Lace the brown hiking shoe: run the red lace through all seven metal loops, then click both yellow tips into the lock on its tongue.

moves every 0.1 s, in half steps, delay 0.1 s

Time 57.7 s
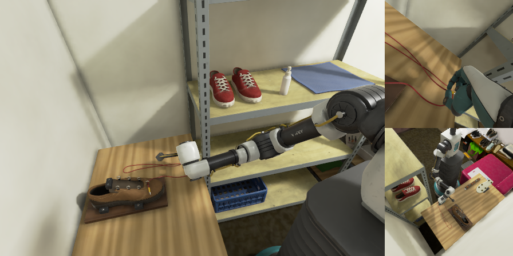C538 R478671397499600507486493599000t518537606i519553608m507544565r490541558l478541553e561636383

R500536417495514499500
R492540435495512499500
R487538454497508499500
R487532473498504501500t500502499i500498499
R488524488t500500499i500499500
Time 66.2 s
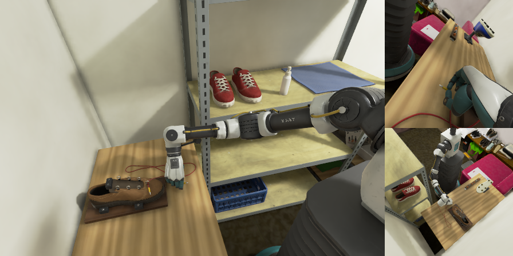C538 R474679376500600497506497400000t517537606i519552608m506545565r490541558l478541552e547618395

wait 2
R490488503503510501500
R475478508503520501500
R451460515506538503500
R432448522509552504500
R421438528511562510500
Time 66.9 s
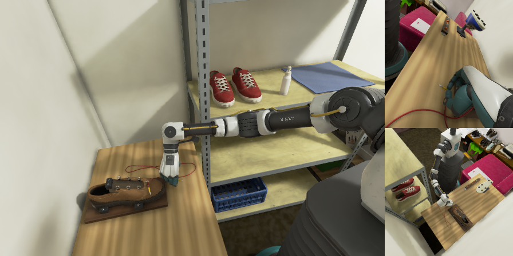C538 R467674378499600500488500401000t517537606i519552608m506545565r490542557l478541552e546616395

R424438528511566515500
R434438530512568521500
R442440527512568525500
R442442524509566532500
R435446520506564534500
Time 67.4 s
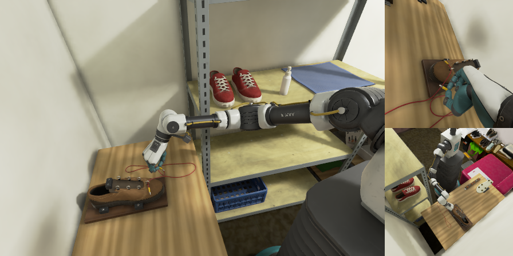C538 R449660386488599512437502422000t517537606i519552608m506545565r490542557l478541552e547612401

R424454517499564533500
R412462512491564533500
R413474507487558533500
R426484497484550535500
R461508481483528538500
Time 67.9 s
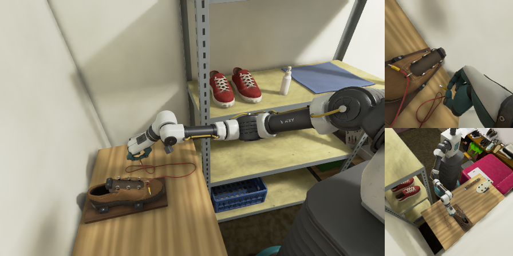C538 R429650390470594518409478464000t517537606i519552608m506545565r490542557l478541552e545618393

R499528466481506539500
R528544460484490532500
R537542464487486526500
R528532472493488516500
R515518482
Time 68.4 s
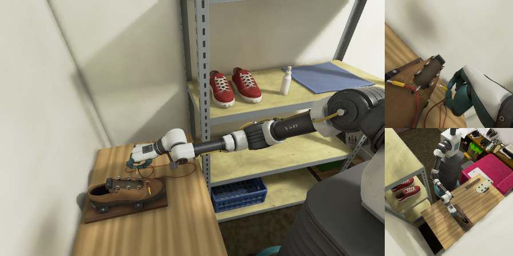C538 R429658383447585506418451471000t517537606i519552608m506545565r490542557l478541552e553627390

hold
hold
hold
hold
hold
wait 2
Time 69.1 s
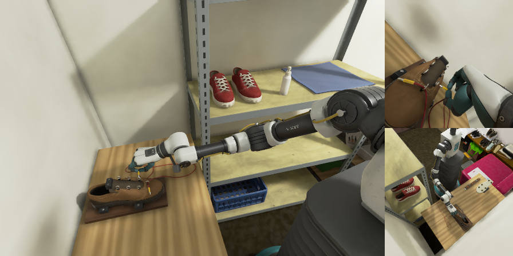C538 R430659381446584505419450469000t517537606i519552608m506545565r490542557l478541552e555628390

R502496496497498499500
R502496496497496499500
R503496494497494499500
R505496488496492498500
R506498483
R506498478
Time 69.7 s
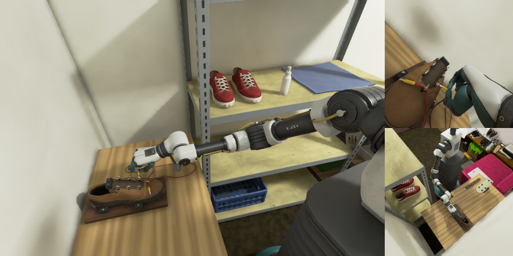C538 R430660380447585501420450468000t517537606i519552608m506545565r490542557l478541552e555627391

R509502476
R510502478
R509500483
R505498488
hold
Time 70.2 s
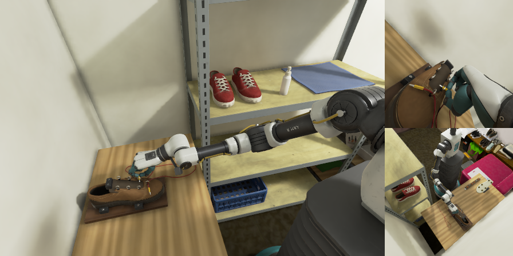C538 R431660375447585500420450467000t517537606i519552608m506545565r490542557l478541552e555629389

hold
hold
Rt501503499i501497498r500500501l500500501
Rt501501499i500502499m500500502r500499504l500500503
R502496496t500498500i499506500m500499507l500499503
Rt500497500i499508500m500499505r500499507l501498506
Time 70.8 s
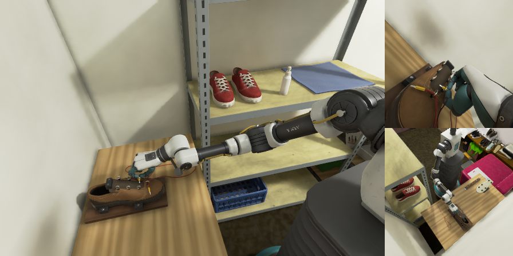C538 R431661375447585500420450467000t518537606i519552608m506545565r490542559l478541553e556629389

Rt500497501m500500503
Rm500500502
R502492499m500500502r500500502l500500502
R503486501m500500502l500500501
R503482501504502500500m500500502
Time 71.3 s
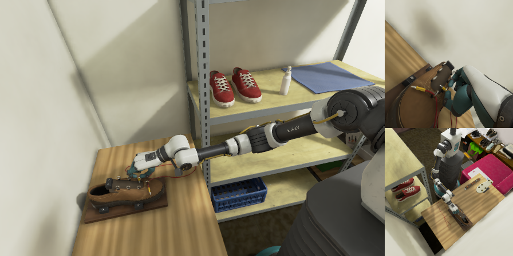C538 R431660375447585499420450467003t518534606i518560608m506544571r490541566l479539559e555629389

R503480498511508496500m500500502
R503482494518514494500m500500502
R503486489524520493500
R506492490527522491500
R506492490527524491500
